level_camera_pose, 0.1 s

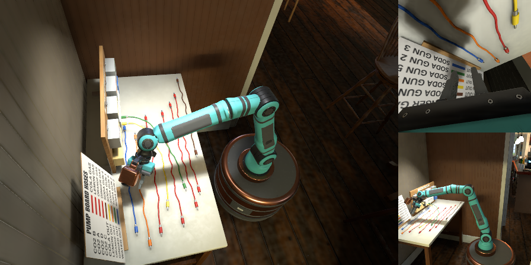R -148 1097 481, -18 81 -56, 95 0 -31, 28. Camera 1229, 10 81 58, 99 -12 0
R463774370482581444595500469028

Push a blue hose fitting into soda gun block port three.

R465779354491583445599500484028
